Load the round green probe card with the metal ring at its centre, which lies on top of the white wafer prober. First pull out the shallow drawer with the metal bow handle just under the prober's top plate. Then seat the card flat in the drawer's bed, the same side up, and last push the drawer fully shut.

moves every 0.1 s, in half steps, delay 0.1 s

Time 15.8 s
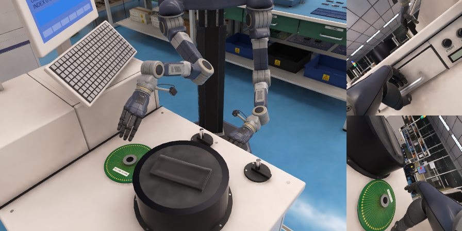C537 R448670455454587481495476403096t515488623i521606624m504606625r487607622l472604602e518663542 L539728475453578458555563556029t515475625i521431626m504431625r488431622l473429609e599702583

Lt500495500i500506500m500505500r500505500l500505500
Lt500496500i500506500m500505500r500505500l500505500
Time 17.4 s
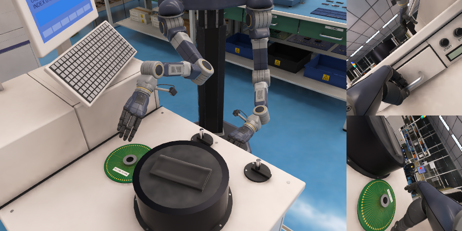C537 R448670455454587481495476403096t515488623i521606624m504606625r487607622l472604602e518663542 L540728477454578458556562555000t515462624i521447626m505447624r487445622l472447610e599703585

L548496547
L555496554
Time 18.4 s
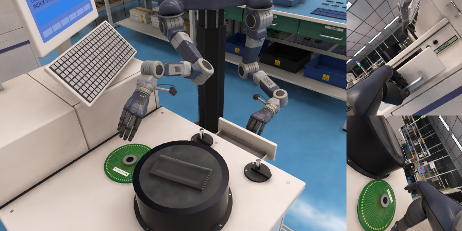C537 R448670455454587481495476403096t515488623i521606624m504606625r487607622l472604602e518663542 L569728506454578457555563555000t515463624i521448625m505447624r488446622l472447610e587704613

L539496538
L533498532
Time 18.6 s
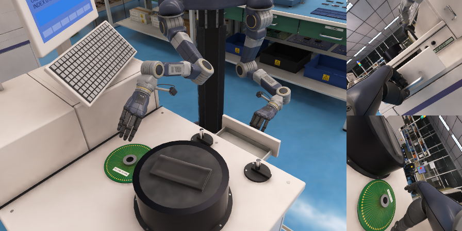C537 R448670455454587481495476403096t515488623i521606624m504606625r487607622l472604602e518663542 L574728511454578457555563555000t515463624i521448625m505447624r488446622l472447610e585704615

L526498527
L521498523
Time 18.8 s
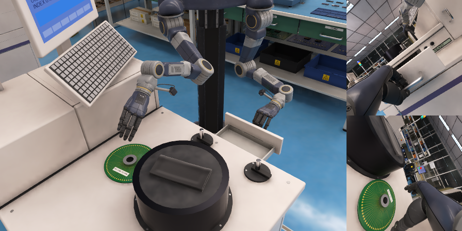C537 R448670455454587481495476403096t515488623i521606624m504606625r487607622l472604602e518663542 L579728515454578457555563555000t516463624i521448625m505447624r488446622l472447610e584703616

L517498518
L512496514
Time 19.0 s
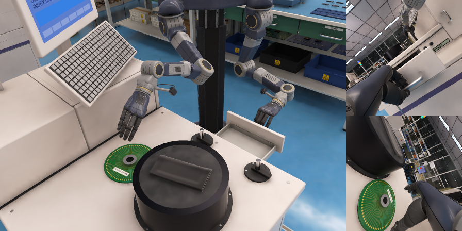C537 R448670455454587481495476403096t515488623i521606624m504606625r487607622l472604602e518663542 L581728518454578457556563555000t516462624i521448625m505447624r488446622l472447610e583703616

L507496508
hold
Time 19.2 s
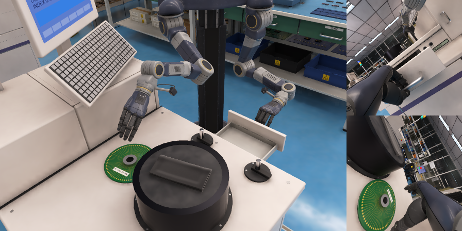C537 R448670455454587481495476403096t515488623i521606624m504606625r487607622l472604602e518663542 L582728519454578457555563555000t516463624i521448625m505447624r488446622l472447610e583703617

Ll503505498
hold
R501500502t500504501i500496501m500496500r500496500l500497502
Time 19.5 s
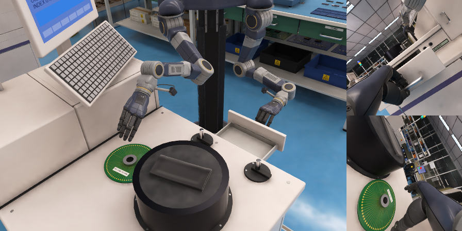C537 R448670455454587481495476403096t515488623i521606624m504606625r487607622l472604602e518663542 L582728519454578458556563555000t516462624i521447625m505447625r488446622l472447610e583703617

R498506496503500496500t500512501i500488501m500488500r500488500l500491505
R495514491505502493500t500511501i500487501m500488500r500488500
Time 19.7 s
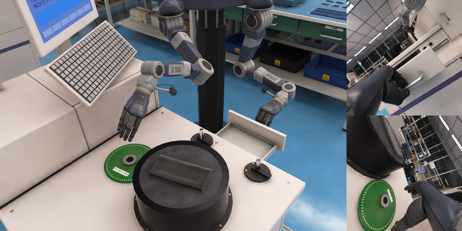C537 R448671455455587481495476403096t515490624i521603625m504604625r488604622l472603603e518663542 L582728519454578458556563555000t516462624i521447625m505447625r488446622l473447609e583703617

R490524482508502489500t500511500i500490500m500488500r500489500l501491504
R489532476510500485500t500511501i500496501m500497500
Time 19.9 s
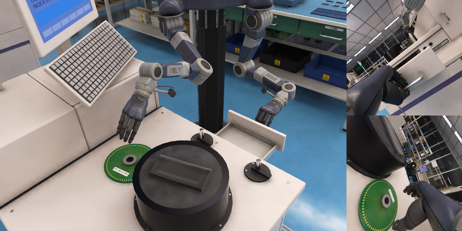C537 R448673453458589484494479402080t515499624i521593626m504595625r488595622l472596607e516662541 L582728519454578458556563555000t516462624i521447625m505447625r488446622l473447609e583703617

R488532474512500484500t500503500i500498500m500498500r500498500l500499500
R489532476512502484500t500511500i500494500m500497500r500499500l500499500
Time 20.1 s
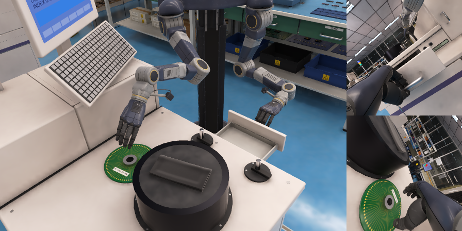C537 R447677450463592488493484402071t515505625i521591626m504592625r488591622l473592608e513660538 L582728519454578458556563555000t516462624i521447625m505447625r488446622l473447609e583703617

R491532480510502485500t501523498i500487500m500492500
R492532481508500486500t500501500i500501500m500499500
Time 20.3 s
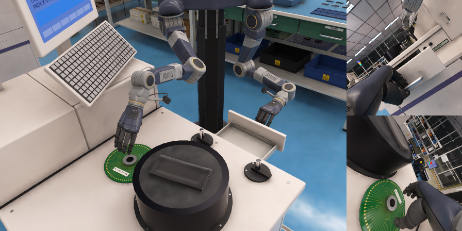C537 R446681448468595493491490401064t515510625i521587626m504590625r488591622l472592608e509657536 L582728519454578458556563555000t516462624i521447625m505447625r488446622l473447609e583703617

R494528485506500490500t500490500m500501500l500498501
R494526489505500493500
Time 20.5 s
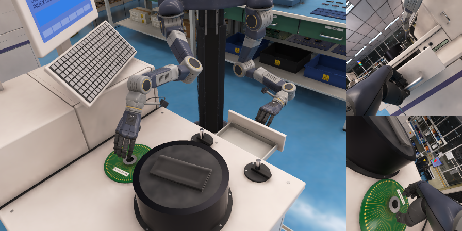C537 R445684446472596496491493401050t516520624i521582626m504587625r488591622l472592608e505655534 L582728519454578458556563555000t516462624i521447625m505447625r488446622l473447609e583703617

R496524493503500494500
R498524496l500501500
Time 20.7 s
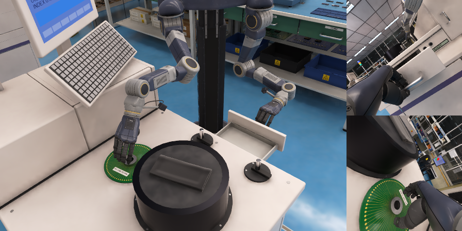C537 R445687444475597498490495401067t515507625i521589626m504589625r488591622l472591608e502654533 L582728519454578458556563555000t516462624i521447625m505447625r488446622l473447609e583703617

R501522497501500497500
R500518500t500499500
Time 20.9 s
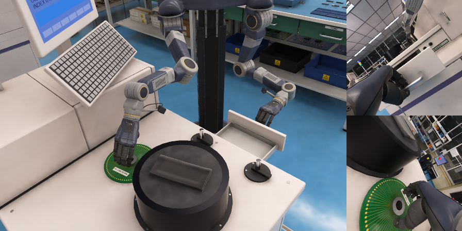C537 R444691444477597499490497401070t515505625i521589626m504589625r488591622l472591608e500655533 L582728519454578458556563555000t516462624i521447625m505447625r488446622l473447609e583703617

R499514503
R501512502e500500500
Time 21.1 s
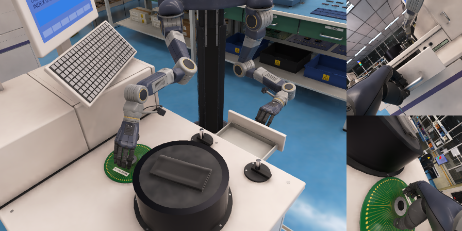C537 R444693443478597499490497401070t515504625i521589626m504589625r488591622l472592608e499655533 L582728519454578458556563555000t516462624i521447625m505447625r488446622l473447609e583703617

R501508502
R502504504 Lt507459476i498522489m500507497
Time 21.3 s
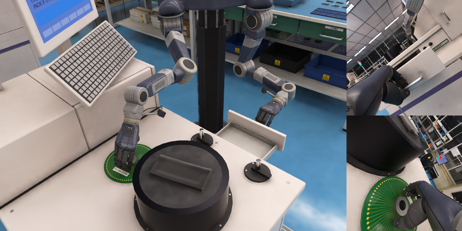C537 R444695443478597499490497401071t515504625i521589626m504589625r488591622l472592608e499655533 L582728519454578458556563555000t516462624i521447625m505447625r488446622l473447609e583703617

hold
hold
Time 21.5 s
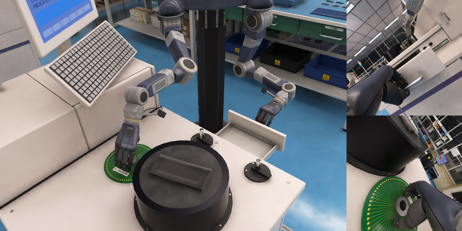C537 R444695443477597499490497401071t515504625i521589626m504589625r488591622l472592608e499655533 L582728519454578458556563555000t516462624i521447625m505447625r488446622l473447609e583703617

hold
Rt501507500i500494500m500492500r500492500l500492501
Rt501511500i500490500m500488500r500488500l500488501
R499502503i500490500m500488500r500488500l500488500
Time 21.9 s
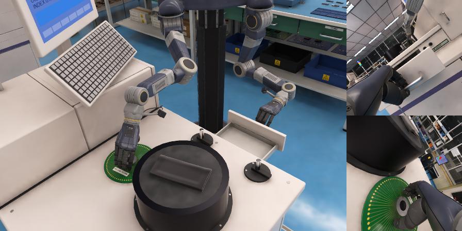C537 R444695443477597499490497401069t514505625i521588626m504588625r488589622l472590609e499655533 L582728519454578458556563555000t516462624i520447626m505447625r488445622l472447609e583703617

Rt501511500i500490500m500488500r500488500l500490500
Rt501510500i500488500m500495500r500490500l500496500
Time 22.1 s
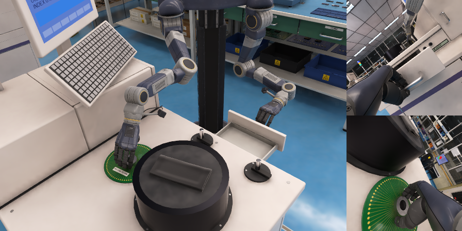C537 R444695443477597499490497401055t514510625i521581626m504579625r488580622l472580609e499655533 L582728519454578458556563554000t516462624i520447626m505447625r488445622l472447609e583703617

Rt501510500i500494500m500500499r500495500l500495500
Rt501506499i500495499m500497499r500496500l500496500
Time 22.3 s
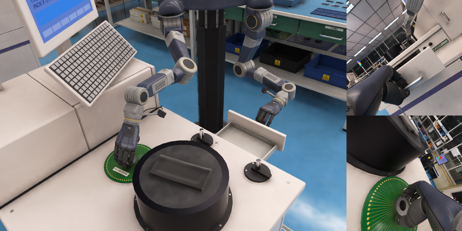C537 R444695443477597499490497401048t514513625i521577626m504576626r488575622l472576609e499655533 L582728519454578458556563554000t516462624i520447626m505447625r488446622l472447609e583703616

Rt502524495i500486497m500491498l500496500
Rt504540487i499477493m500486496
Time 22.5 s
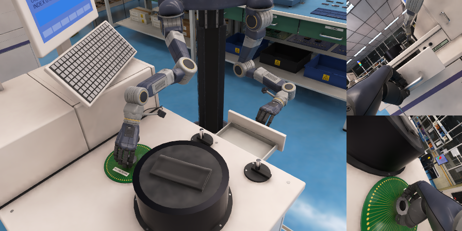C537 R444695443477597499490497401047t514514625i521576626m504576625r488571622l472573609e499655533 L582728519454578458556563554000t516462624i520447626m505447625r488445622l472447609e583703617

Rt505545484i499475492m500486496
Rt505546483i499472492m501483495r500498500l500498500
Rr500497500l500497500
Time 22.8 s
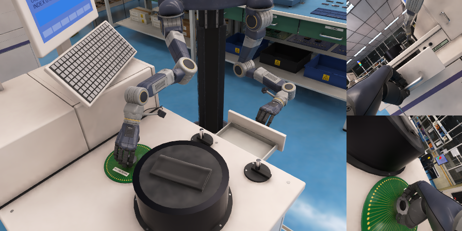C537 R444695443477597499490497401044t514516624i521575626m503575625r488569622l472571609e499655533 L582728519454578458556563554000t516462624i520447626m505447625r488445622l472447609e583703617

hold
Rt504544484
Rt504541485i499474492m501483495
R497500506t503538488i499476493m501485496
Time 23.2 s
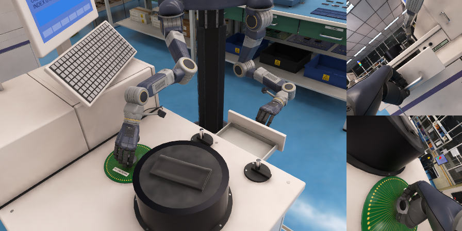C537 R444695443477597499490496401043t515517624i521575626m504575625r488566622l472568609e499655533 L582728519454578458556563554000t516462624i520447626m505447625r488445622l472447609e583703616

R492494514t503536489i499477494
R490480519t502535489
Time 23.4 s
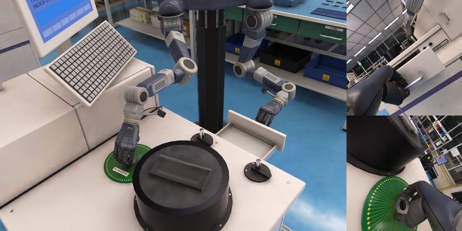C537 R444695444477597499490497401043t515517624i521575626m504575626r488566622l472568609e499655533 L582728519454578458556563554000t516462624i520447625m505447625r488446622l472447609e583703616

R495462521t502527493i499481496m500487497
R502444520t501525494i499483496m500488497
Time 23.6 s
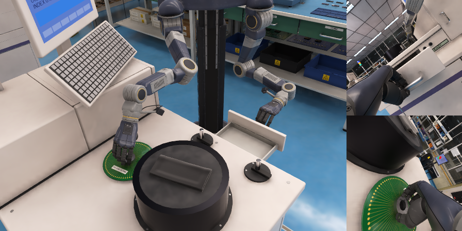C537 R442692446477597499490497401043t514517624i522575626m504575626r488566622l472568609e500655533 L582728519454578458556563555000t516462624i520447625m505447625r488446622l472447609e583703617

R507432521t502528493i499482496
R514422526500496500500t502532492i499480495m501487497
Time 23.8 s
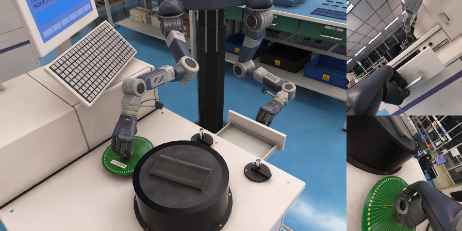C537 R443686448477597499490497401044t514516624i522575626m504575626r488566622l472568609e501654533 L582728519454578458556563555000t516462624i520447625m505447625r488446622l472447609e583703617

R523416533500494500500t503536489i499478494m501486496e528466496
R542420543500492500500t504540487i499476493m501484495
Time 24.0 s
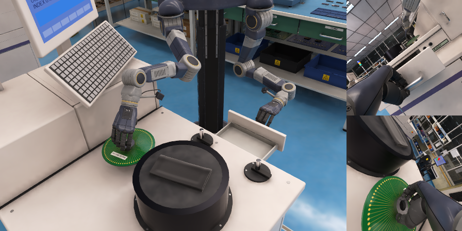C537 R444678451477597498492497400044t514516624i522575626m504575626r488566622l472568609e503652532 L582728519454578458556563555000t516462624i520447625m505447625r488446622l472447609e583703617

R567438557500490500500
R588462561503488501500i498475493
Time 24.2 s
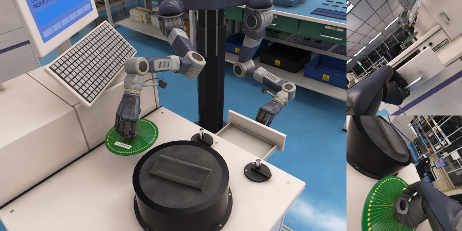C537 R450670455478597497495496400043t514516624i522574626m504575626r488566622l472568609e508649533 L582728519454578458556563555000t516462624i520447625m505447625r488446622l472447609e583703617

R600482562503486501500e576520539
R604494557502484499500e578522547 Lt506460477r501507497l503506497
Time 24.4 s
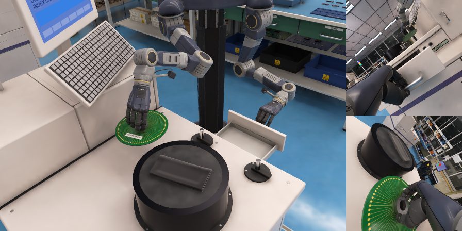C537 R460666462477597497500497400043t514516624i522574626m504575626r488566622l472568609e516650536 L582728519454578458556563555000t516462624i520447625m505447625r488446622l472447609e583703617

R607500554502484499500t503538488i499477493m500485495e571522550
R608500548502484499500e563522552
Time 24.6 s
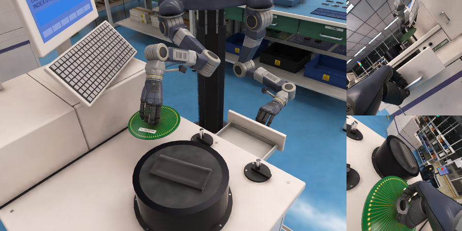C537 R468666467478597495505496400043t514516624i521574626m504575626r488566622l472568609e525652541 L582728519454578458556563554000t516462624i520447626m505447625r488446622l472447609e583703617

R611498544500484500500t503537489i499477494e557520555
R613498541500482500500e554518557
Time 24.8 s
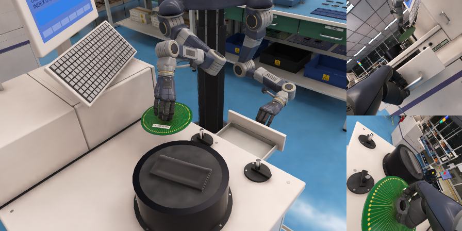C537 R483666473478597494512496401043t514516624i522574626m504574626r488566622l472568609e532655547 L582728519454578458556563554000t516462624i520447625m505448625r488446622l472447609e583703616

R614500538503482501500e548516558
R612498535503482501500e542514557
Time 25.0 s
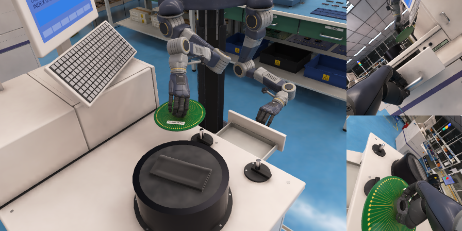C537 R496666477478597492519496402043t514516624i522574626m504574626r488566622l472568609e538657554 L582728519454578458556563554000t516462624i520447625m505448625r488446622l472447609e583703616

R610498536500482500500t503536489i499478494m501486496e538512557
R611498537500484500500e534512559
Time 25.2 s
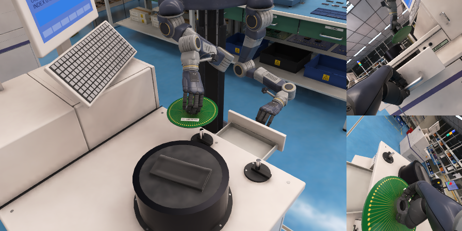C537 R508666481479597491526497404043t514516624i522574626m504574626r488566622l472568609e543659561 L582728519453578458556563554000t516462624i520447625m505448625r488446622l472447609e583703616

R611498537502484499500e529510557
R610500536502484499500e522510554
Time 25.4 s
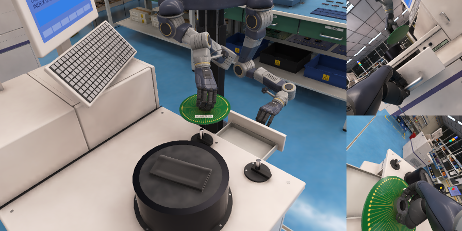C537 R518666484479597490530497405043t514516624i522574626m504574626r488566622l472568609e547661568 L582728519453578458556563554000t516462624i520447625m505448625r488446622l472447609e583703616

R609504534500484500500e520510553
R606518531499486498500e513518552
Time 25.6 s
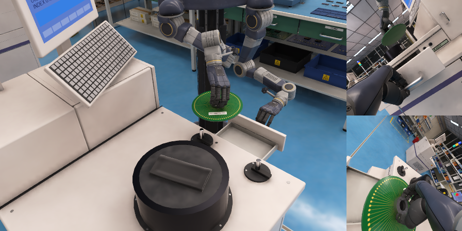C537 R533667488480597489538497407043t514516624i522574626m504575626r488566622l472568609e549662574 L582728519453578458556563554000t516462624i520447625m505448625r488446622l472447609e583703616

R600540525499486498500e504524550
R581564515500488500500e494534544
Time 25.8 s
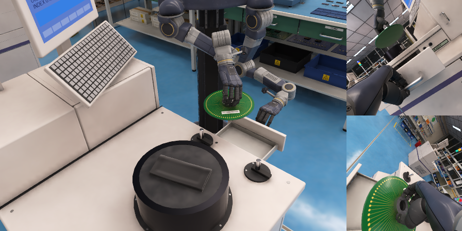C537 R545670491481597488543497410043t514516624i522574626m504575626r488566622l472568609e551664580 L582728519453578458556563554000t516462624i520447625m505448625r488446622l472447609e583703616

R557586505500490500500t504535490e483542532
R532592496499492498500e477544521
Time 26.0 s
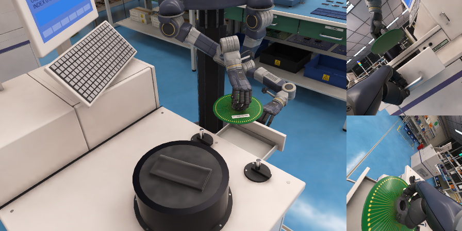C537 R552676492481597487546497411043t514516624i522574626m504575626r488566622l472568609e550667585 L582728519453578458556563554000t516462624i520447626m505448625r488446622l472447609e583703616

R512586493499494498500
R500574491
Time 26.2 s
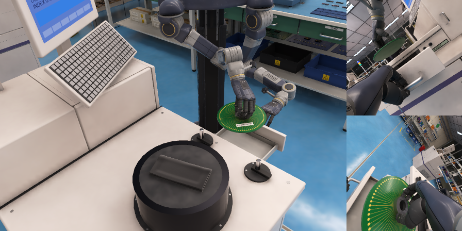C537 R556686492481597487549497413043t515516624i522574626m504574626r488566622l472568609e548672588 L582728519453578458556563554000t516462624i520447625m505448625r488446622l472447609e583703616

R496562493 Li499522489m499507496r500507496l502505498
R496546493
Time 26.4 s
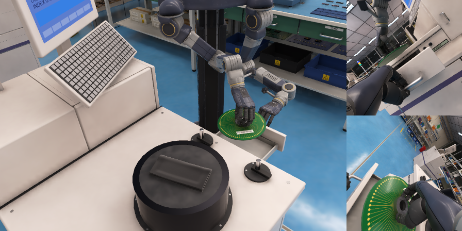C537 R556695491482597486550497413043t515516624i522574626m504574626r488566622l472568609e545677589 L582728519453578458556563554000t516462624i520447625m505448625r488446622l472447609e583703616

R498534496
R497518499500500500500 Li498521490m501505497
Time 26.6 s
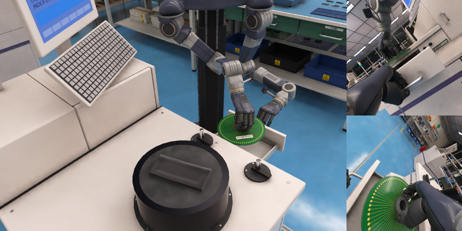C537 R556702489482597486550497413043t515516624i522574626m504574626r488566622l472568609e543679589 L582728519453578458556563554000t515462624i521447625m503448625r487446621l472447609e583703616

R498506501
hold
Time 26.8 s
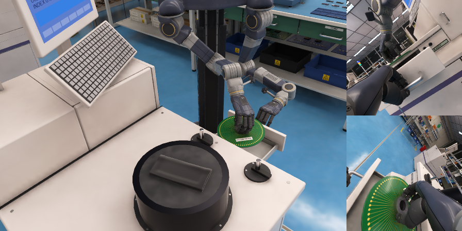C537 R556704489482597486550497413043t515516624i522574626m504574626r488566622l472568609e542680590 L582728519453578458556563554000t516462624i522447626m504448625r487446621l472447609e583703616

Li497520490
L502496504
R499502503
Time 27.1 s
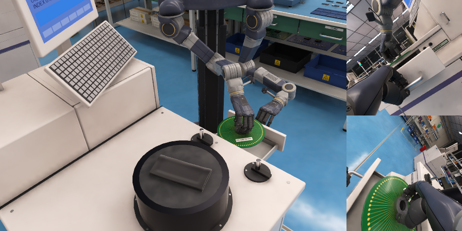C537 R556704489482597486550497413043t515516624i522574626m504574626r488566622l472568609e542680589 L582728519453578458556563555000t516462624i522447626m504447625r487446621l472447609e583703616

R498512501 Lt505460477i498521489m500506496
R497522499e496504502
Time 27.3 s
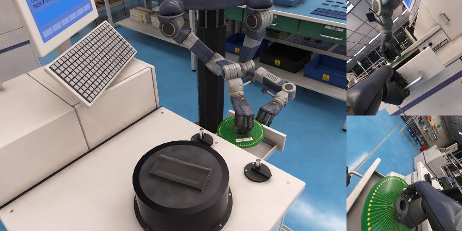C537 R556704489482597486550497413043t515516624i522574626m504574626r488566622l472568609e542680590 L582728519453578458556563554000t516462624i521447626m504447625r487446621l472447609e583703616

R497532499e495506503
R497538499
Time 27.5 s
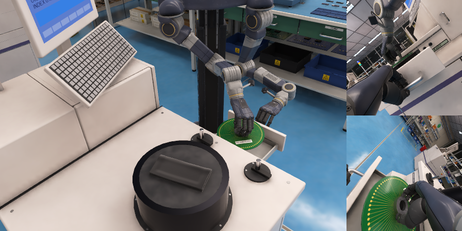C537 R556708489482597486550497413043t515516624i522574626m504574626r488566622l472568609e541681590 L582728519453578458556563554000t515462624i521447625m503448625r487446621l472447609e583703616

R496540500
R495536498
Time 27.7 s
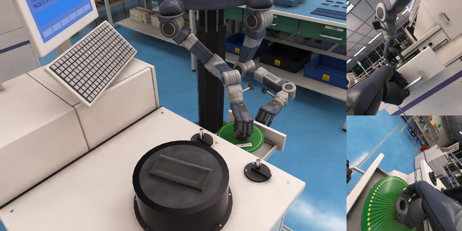C537 R555712488482597486550497413043t515516624i522574626m504574626r488566622l472568609e540682590 L582728519453578458556563554000t515462624i521447625m503448625r487446621l472447609e583703616

R497534499
R498532501
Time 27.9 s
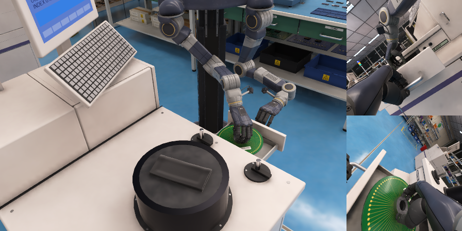C537 R555717488482597486550497413043t515516624i522574626m504574626r488566622l472568609e538684591 L582728519453578458556563554000t515462624i521447625m503448625r487446621l472447609e583703616

R496530502
R498526501
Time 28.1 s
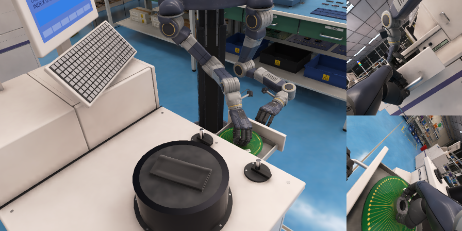C537 R555720488482597486550497413043t515516624i522574626m504574626r488566622l472568609e537685591 L582728519453578458556563554000t515462624i521447625m503448625r487446621l472447609e583703616

R499522503
R499520503
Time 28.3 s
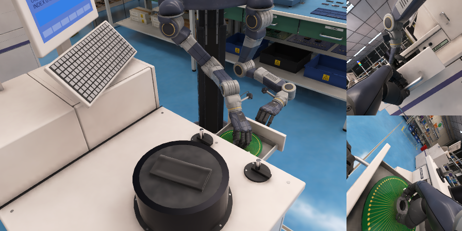C537 R555724488482597486550497413043t515516624i522574626m504574626r488566622l472568609e536686591 L582728519453578458556563554000t515462624i521447625m503448625r487446621l472447609e583703616

R499518503e500500500
R498514501
